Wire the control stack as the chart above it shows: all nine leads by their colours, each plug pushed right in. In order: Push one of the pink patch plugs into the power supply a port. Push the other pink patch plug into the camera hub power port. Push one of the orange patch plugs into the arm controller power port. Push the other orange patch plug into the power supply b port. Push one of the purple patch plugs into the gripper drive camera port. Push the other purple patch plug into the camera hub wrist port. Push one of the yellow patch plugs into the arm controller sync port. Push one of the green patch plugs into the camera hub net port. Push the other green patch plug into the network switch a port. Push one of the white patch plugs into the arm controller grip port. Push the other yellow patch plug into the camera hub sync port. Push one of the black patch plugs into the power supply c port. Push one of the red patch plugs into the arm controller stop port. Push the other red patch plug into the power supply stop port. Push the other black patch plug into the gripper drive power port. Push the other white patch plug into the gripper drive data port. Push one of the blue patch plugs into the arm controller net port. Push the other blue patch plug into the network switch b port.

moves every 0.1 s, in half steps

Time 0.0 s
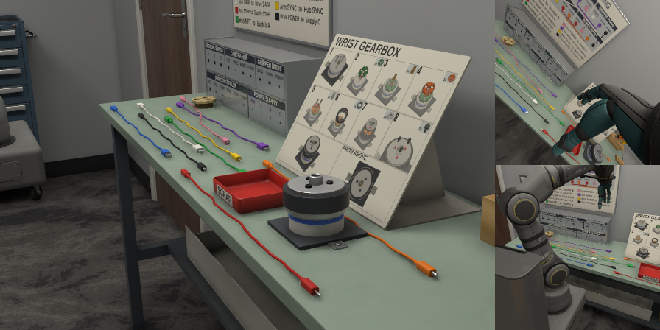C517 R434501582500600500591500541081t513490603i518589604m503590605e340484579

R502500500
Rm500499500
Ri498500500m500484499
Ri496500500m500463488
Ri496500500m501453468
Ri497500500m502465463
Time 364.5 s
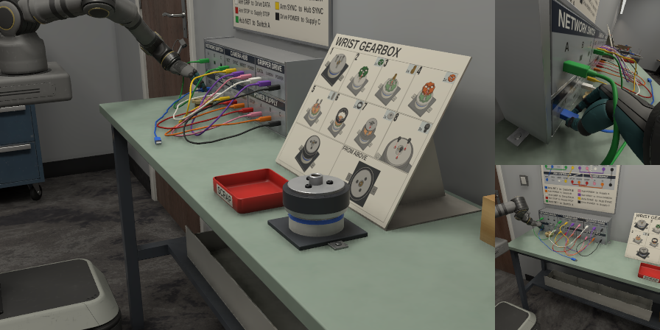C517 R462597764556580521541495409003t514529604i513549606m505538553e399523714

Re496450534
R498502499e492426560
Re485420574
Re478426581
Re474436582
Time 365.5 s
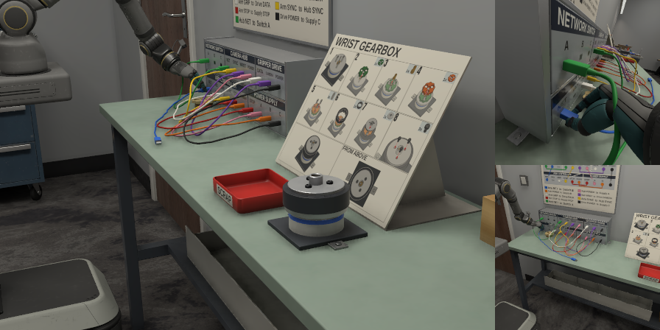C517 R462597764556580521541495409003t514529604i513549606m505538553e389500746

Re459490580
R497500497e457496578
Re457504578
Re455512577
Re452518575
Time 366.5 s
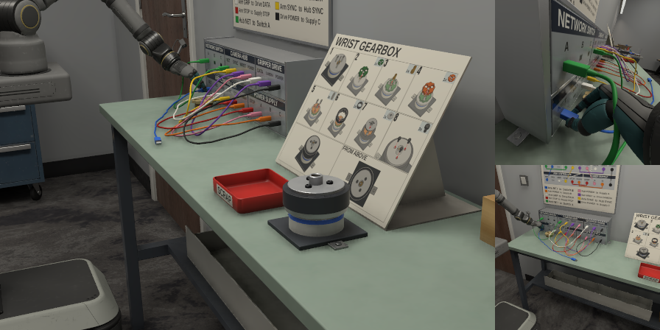C517 R462597764556580521541495409004t513528604i513551606m505538553e370505778

Rt500499500i500501500
Rt500499499i500501499
R500500498t500498499i500502499
R495494495t500494500i500506500m500500502
R481478488t500494500m500499505
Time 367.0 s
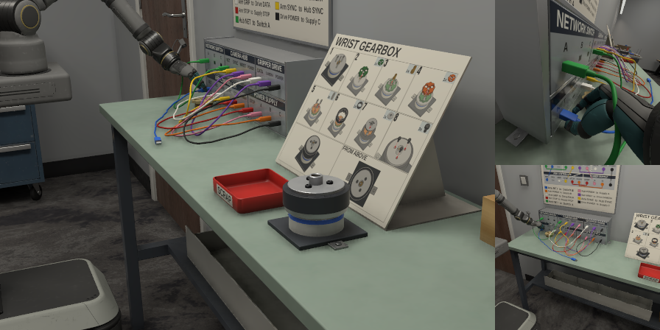C517 R462596764556580520541495409011t513523604i513555606m505538554e370505778

R464468478t500497501m500499504e462472505
R445470458i500501500m500498504e443478520
R430478441m500499504e428494534
R423476434m500499503e433482520
R427468437m500500502e452456489
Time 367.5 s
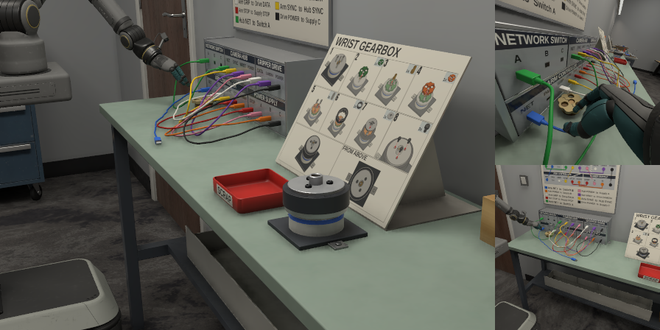C517 R447590753556580520541495409013t513521605i513558606m505536560e357500782

R447454443499498502500m500500502e472436461
R475444448497492505500
R508430447495484512500m500501501
R533422439490476519500m500501501
R549428431487468522500
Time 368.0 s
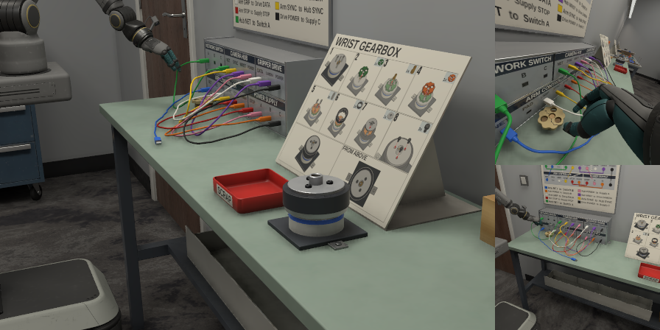C517 R446575740546586523551495414014t513521605i513558606m505536562e354485770

R551444420485466522500
R539466404485466522500
R521482392482466521500
R504492390484468518500
R495494392485470514500
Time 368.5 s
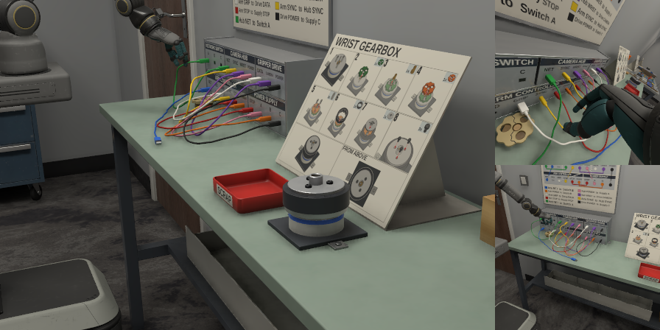C517 R451570718525595521573496432014t513521605i513558606m505537562e362476745

R489494402486474512500
R483494413488478509500
R482496424488482509500
R481498429489484507500
R481500430489484507500
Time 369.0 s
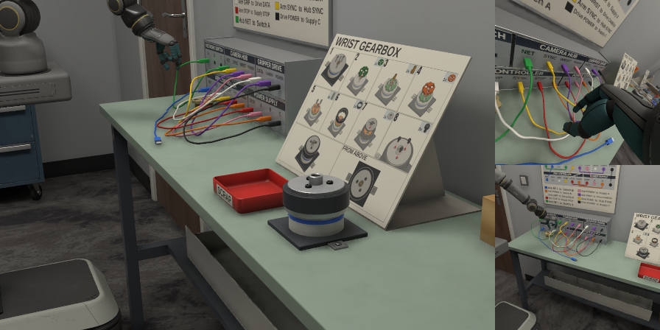C517 R446569699515598514584495446014t513521605i513558606m505537562e360474725

R479500429489484507500
R479500431489482507500
R479498429487482507500
R481498414485478508500
R483500395480474509500
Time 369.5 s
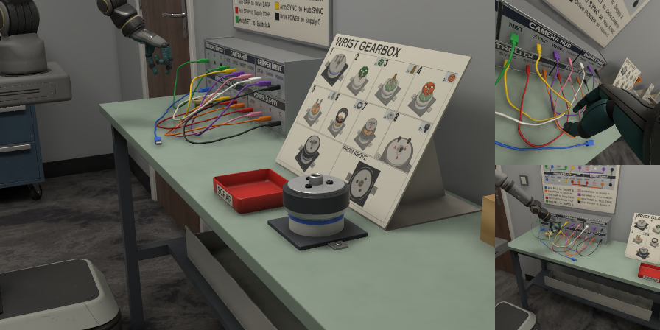C517 R441569681507600505592495461014t513521605i513558606m505537562e356475712

R490502381478468509500
R498502381475466508500
R504510390473466507500
R505522402472466505500
R507538416472466505500
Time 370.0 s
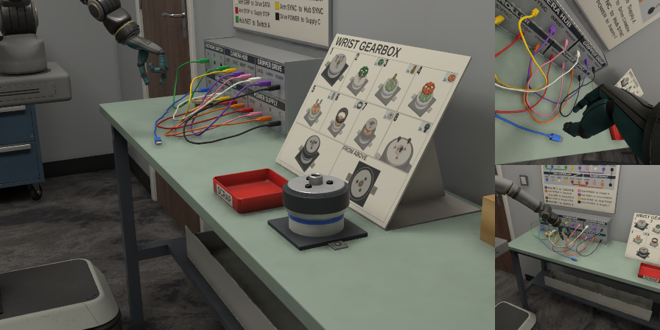C517 R441572655503599486599496488014t513521605i513558606m505537562e355482695

R506554429472466503500
R504568439471466501500
R502578448473466498500
R502572458477470497500
R501560469481476496500
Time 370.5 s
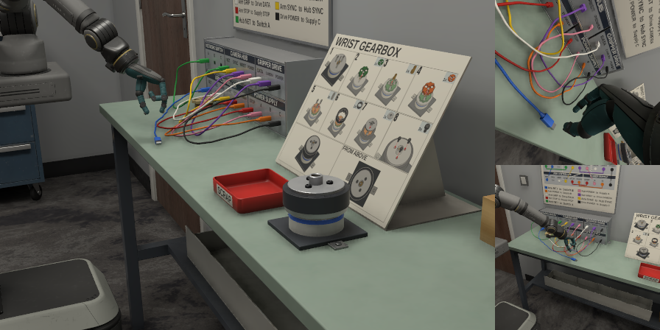C517 R442587642509594467599496515014t513521605i513558606m505537562e354497679

R502536481487484497500
R500516492
hold
R500500502
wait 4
R503500503
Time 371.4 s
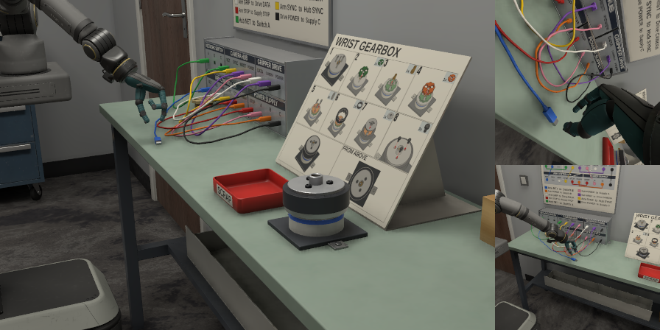C517 R441591640511593464598496520014t513521605i513558606m505537562e353502675

hold
hold
hold
R501524506
R502546510500498500500
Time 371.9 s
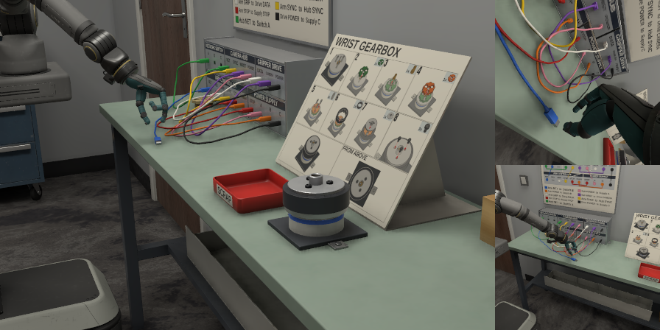C517 R442593641511593464598496520014t513521605i513558606m505537562e353503675

R503558512
R504552507500498500500
R503542505
R503532503
R500520502
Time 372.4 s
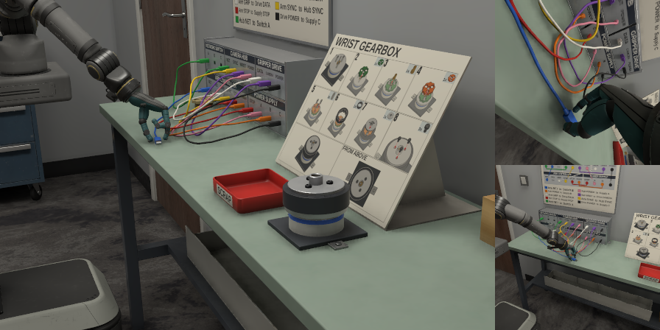C517 R442603642512593464598496522014t513521605i513558606m505537562e356510672

hold
hold
hold
Rt501503500i500496500
Rt501505500i500494500
Ri500494500
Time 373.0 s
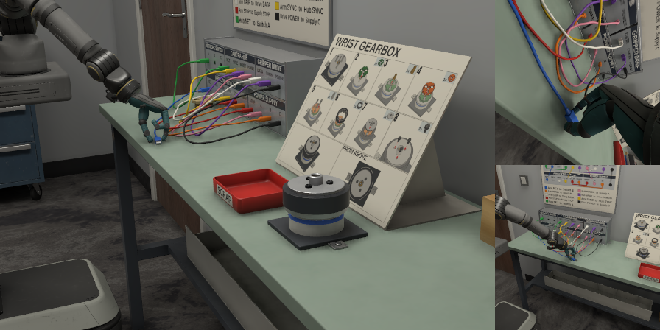C517 R442604642511593464598496521010t512523605i513554606m505537562e356510672

Rt501505500i500493500
Rt501506500i500493500
Rt501506500i501493500
Rt501507498i501493498
Rt503517494i503484493m500500498
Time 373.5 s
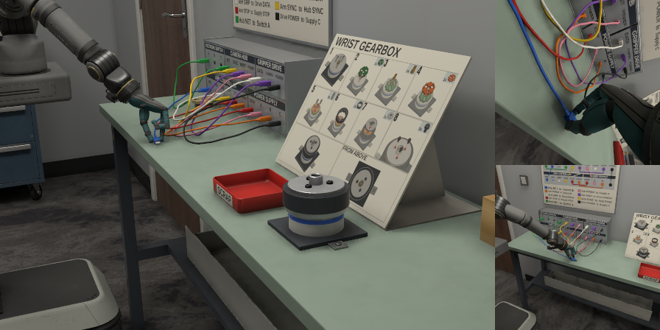C517 R442604642511593464598496521005t511525605i513548606m505537562e356510672

Rt504526489i505476487m500500497
Rt505529488i505474486
R500502500t505529488m500500497
R500494500
R500482500m500500497
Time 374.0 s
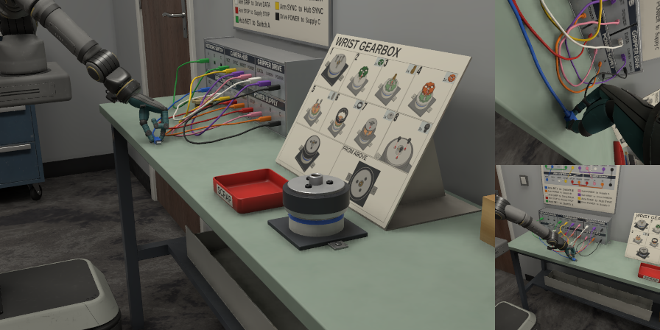C517 R442603642512593464598496521003t510526605i514547606m506537558e356510672

R500464500t505525490i504477489
R500456502t505518494i502484493m500500497
R502464501t505514496i502487495
Rm500500498
Rm500500498
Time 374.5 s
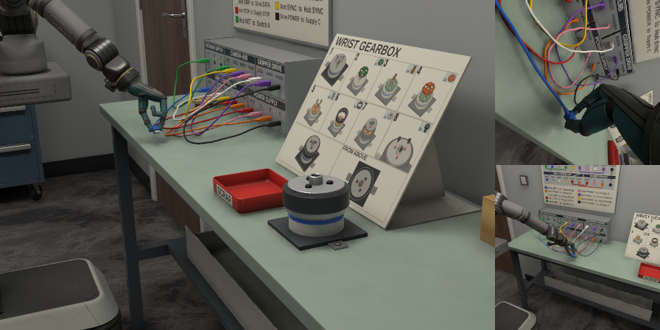C517 R442597642512593464598496521004t513526605i514548606m506537555e354505674

Rt502515496
hold
R499496506500496500500m500501499
R494478526500484500500
R489458550500470500500
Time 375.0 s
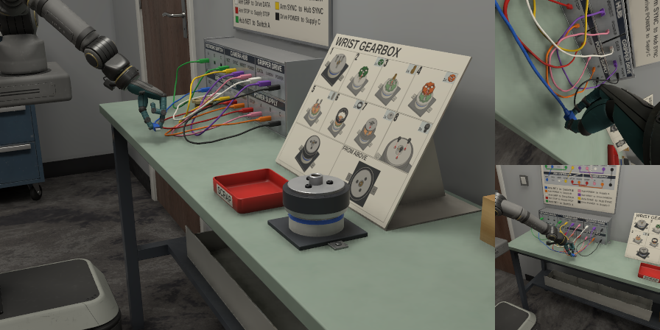C517 R442595644514593465596496527005t512526605i515548606m506538553e353505674

R487444567500460500500
R489442573502456501500t503517494i502484493
R489442573502456501500t503520493i502481492
R489444573502456501500t504522491i502479490e464486503
R487450575502456501500t505524490i502476488e470488503
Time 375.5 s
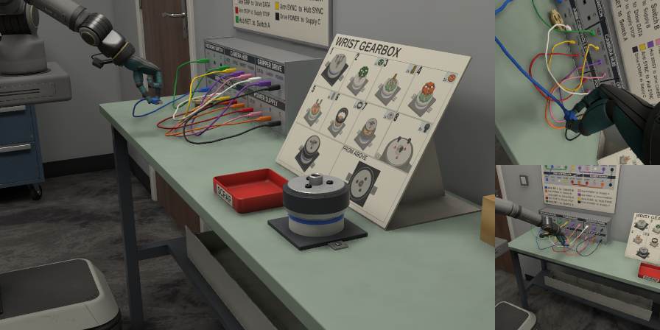C517 R439581661524593472582496557004t512527605i515548606m506538553e342501674

R489460581502454501500t505526488i503474486e476494502
R489470585502454501500t506528488i505473486
R490476589502456501500
R491482591502456501500
R489484591502456501500
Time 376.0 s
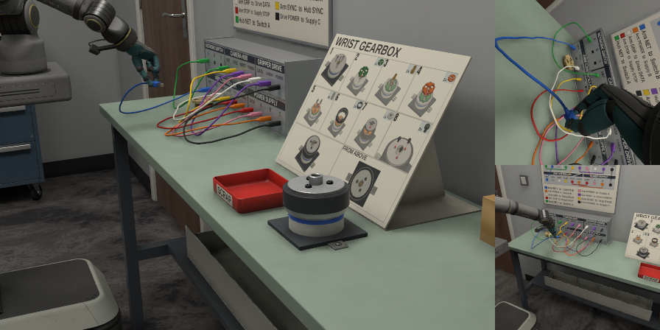C517 R437575681531593483557496582004t513527605i513548606m506538553e338500674

R489486591502456501500
R491486591502456501500
R493488590502456501500t504525490i505476488
R497488591502456501500t502517494i503483493
R503490590500456502500t502514496i502487495
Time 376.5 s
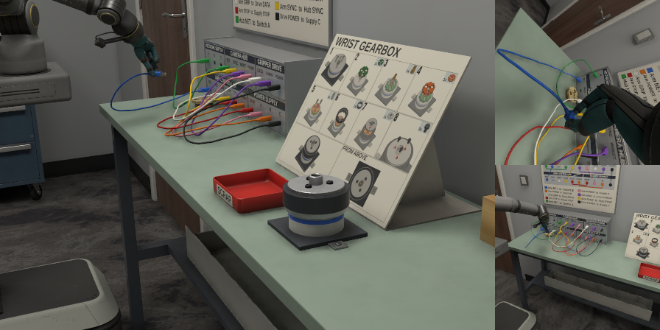C517 R435572702534594496525495597004t513526605i513548606m506538553e341501674

R511494590500456502500
R521496588500456502500
R529498588502456501500
R533500587502456501500
R533502587500456500500t502517494i503484494
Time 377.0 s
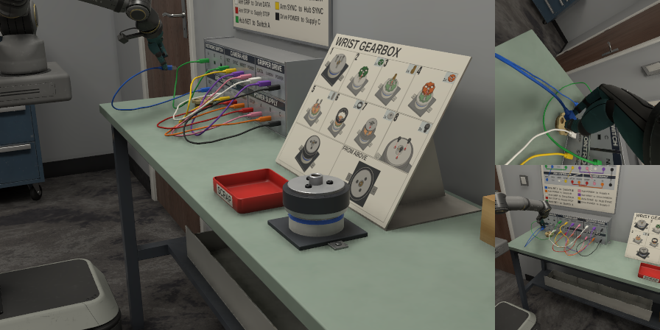C517 R440572723532594508489495599005t513526605i513548606m506538553e356505675

R535504586500458500500t502520493i503481492
R539504585500460500500t503522491i504479490
R545504578500468502500t503524490i503476488
R549504568500478500500t505526489i502474486
R551506558500488500500t506527488i504473486
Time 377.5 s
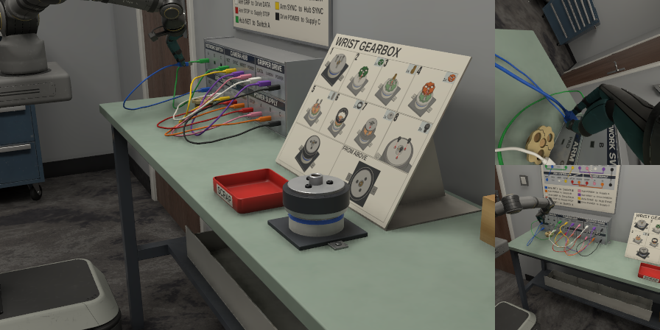C517 R450573741528595516464495593004t510527604i514548606m506538553e376512683

R550506548
R549504540t507527488
R544504531
R536502522
R528500516
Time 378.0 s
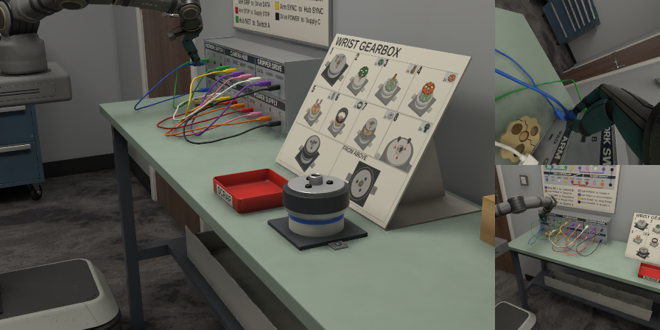C517 R460574749528595517463495593003t511527604i514548606m506538553e386516692

R521500509t506520492i503479490
R514500505t505513496i502486495
hold
R502498501
Ri501485494
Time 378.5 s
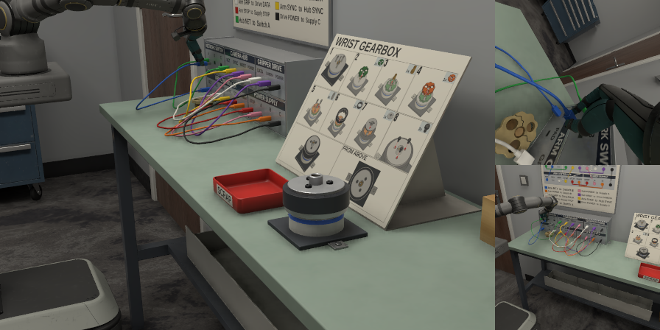C517 R463574750528595517463495593004t513526605i514548606m506538553e389517695

hold
hold
hold
hold
R500500498
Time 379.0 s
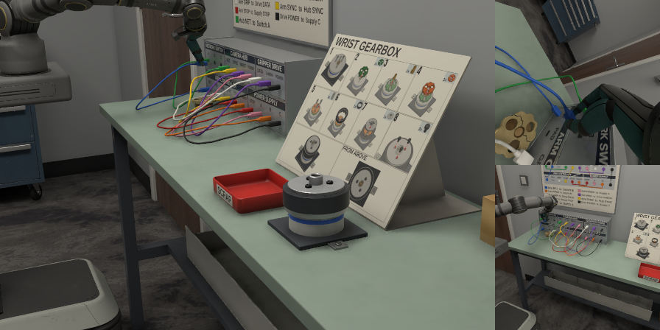C517 R463574750528594517463495593005t514526605i513548606m506538553e389517695

hold
hold
Rt500514496i502486495
hold
hold
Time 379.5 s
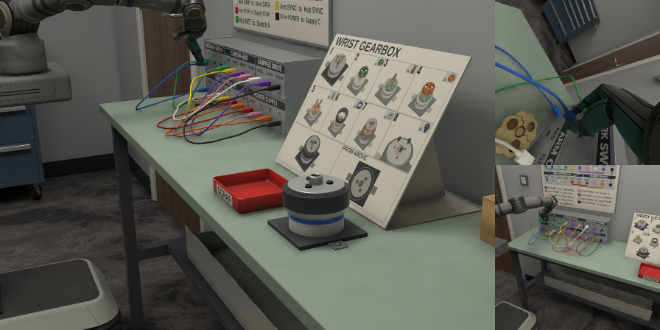C517 R462574750528594517463495593005t513526605i513548606m506538553e389517695

hold
R502498500500498498500
R504500501499488494500
R507500502500478490500
R507500502500480492500
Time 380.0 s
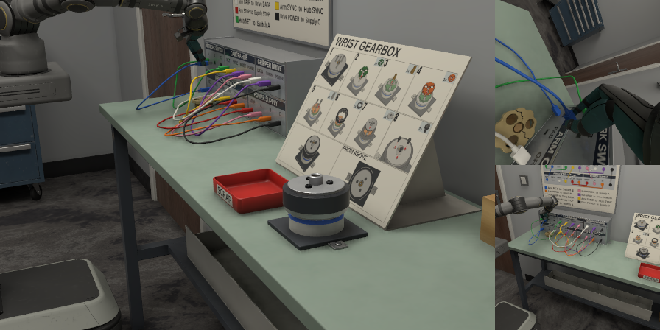C517 R463574750531593519455497589005t513526605i513548606m506538553e390518696

hold
hold
hold
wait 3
R507500502
R513500503
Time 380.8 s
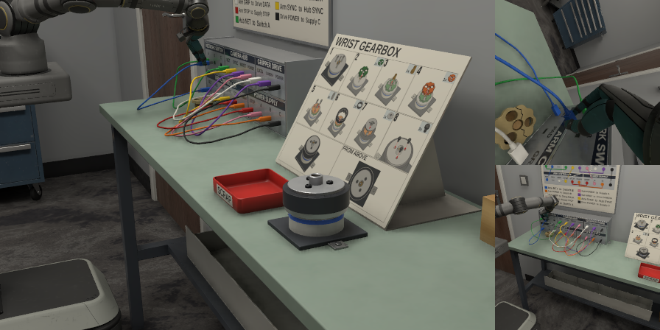C517 R464574750531593520453497588005t513526605i513548606m506538553e390519697

R515502505498500500500
R514500505
R509500504
hold
Rt500517495i503483493
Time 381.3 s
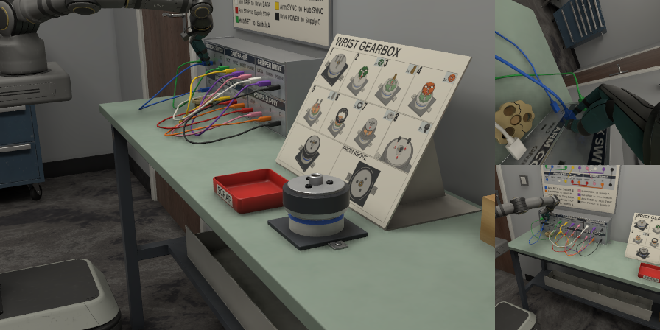C517 R466574751531593519452498588005t513526605i513548606m506538553e392520700

Rt501519493i504480491
Rt501522492i504478490
Rt502527488i506473485
R500500502500506500500t503532485i507469482
R501502504500510500500i506469481
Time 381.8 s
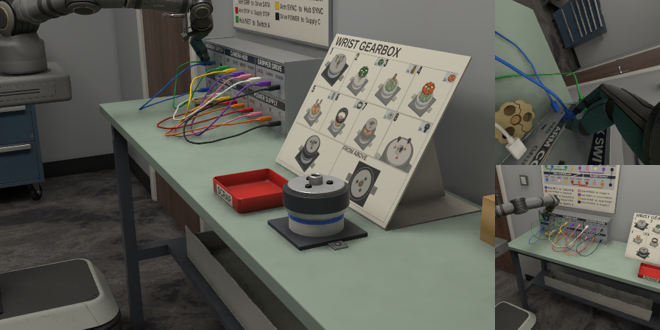C517 R466574751531593519453498588004t513526605i513547606m506538553e392520700

R506502507t503532484
R514500507
R518500508
R521500509
R523500509
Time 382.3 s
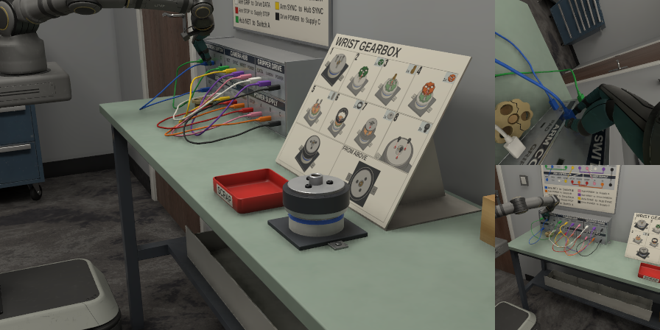C517 R468574752531593517456498590003t514527604i514548606m506538553e393520701

R525502510
hold
Rt502531485
hold
hold
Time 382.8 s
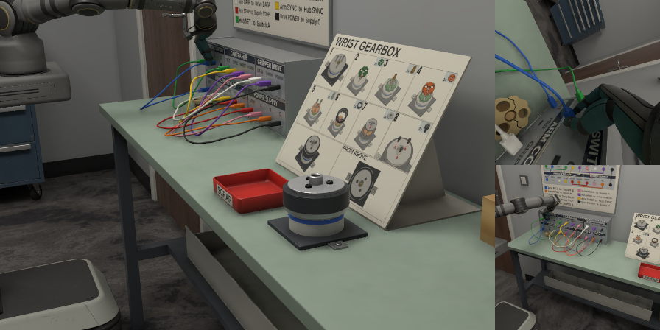C517 R470574752531594517456498590003t517528604i514548606m506538553e395522704

hold
R502502501
R493502498
R491500498
hold
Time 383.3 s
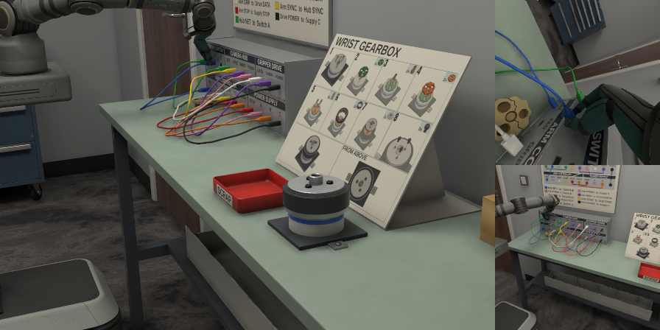C517 R469574752532593517456498590003t515527604i514548606m506538553e393520702

Rt502528487i506471484
R498500500t502530486i506469483
Rt503531484i507468481
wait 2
R500500502t501517494i503482493
Rt500499500i500499500
R500500502i499501500
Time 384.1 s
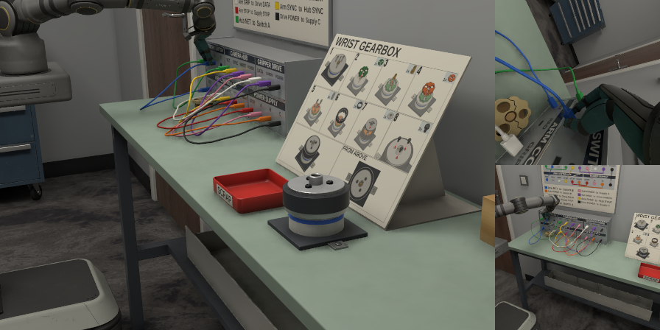C517 R469574752531593518456498590006t516526605i515549607m506538553e393520702

Rt499499500i497501500
R500498500t499499499i499502499
R498494499t499498499i499502499
R488476495t499494500i499509499m500499503
R477458489t498494500i499507499m500498504
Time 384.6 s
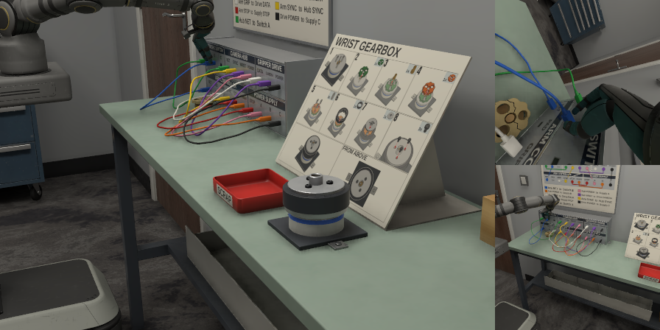C517 R468572752531593518456498590013t514521604i513555605m506537554e393519701

R456446480500504500500t499498501m500499506
R440446471499508502500t499501500i500501500m500500503e443450442
R443458466497520505500m500500502
R458474469494530508500m500500502
R475488473492538510500i500499500
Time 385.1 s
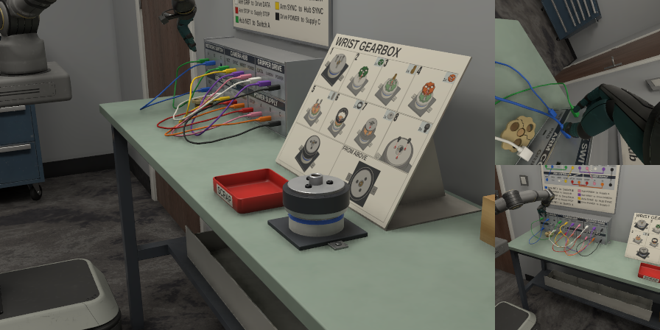C517 R457562745531594510470500595014t513521604i512558605m506536559e381508690

R486494477490542511500m500500502
R492496477491542513500m500500502
R495498479493542512500
R495500481493540512500m499500502
R498502482495540512500m499501501
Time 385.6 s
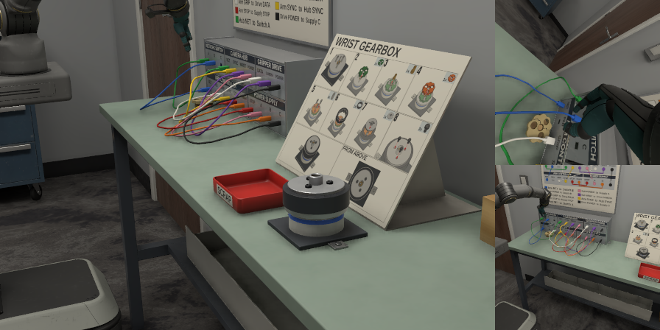C517 R455562740523597495503505600013t513521604i512557605m505536562e375499691

R500502482495542514500
R499502480495542514500
R499502480495542514500
R500502482497540513500
R502502481497542513500
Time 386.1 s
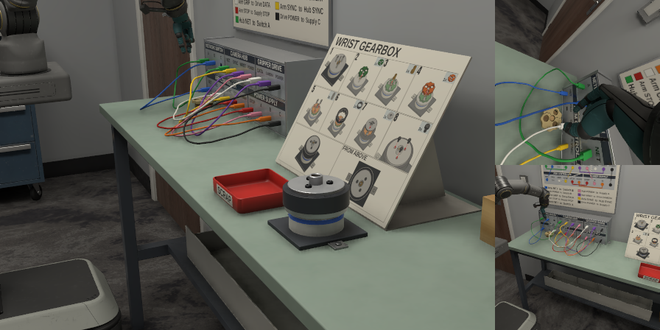C517 R454563735509599486535510593014t513521604i513557605m505537562e372492695

R501502479499542513500
R499502480499542513500
R499502480501540514500
R499502480501540514500
R501502477501540514500
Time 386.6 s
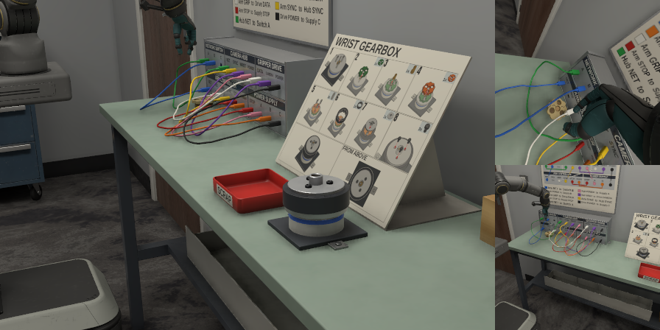C517 R453563730493599486562515577014t513521604i513557605m505537562e370488699

R501504477501542514500
R501502477503542514500
R501502479505542511500
R499502478505540511500
R499504478505540513500
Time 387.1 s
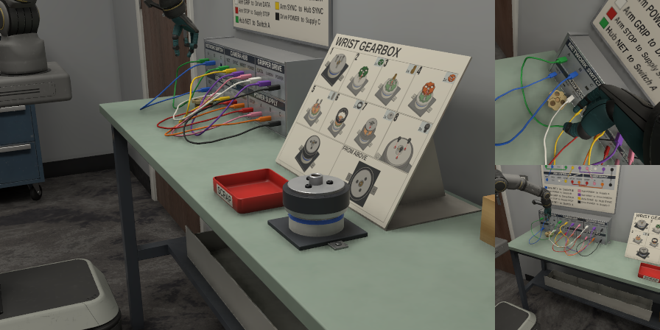C517 R453564725480598494582520553014t513521604i513557605m505537562e370485702

R498504476507540513500
R500502475507542511500
R498502476507542511500
R499504478509542510500
R498504476509542510500
